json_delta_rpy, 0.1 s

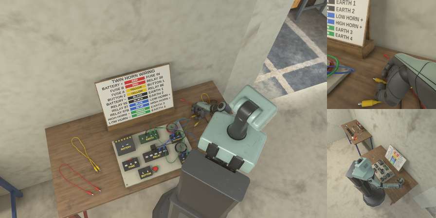R 491 294 7, -38 28 -88, 60 80 0, 9, tips 22 36 129, 24 75 130, 8 52 89, -13 48 80. Base. Camera -502 11 1574, 49 26 -83, 51 -86 3

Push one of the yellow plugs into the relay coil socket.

{"arm": {"position": {"x": -0.4, "y": 0.3, "z": -3.5}}}
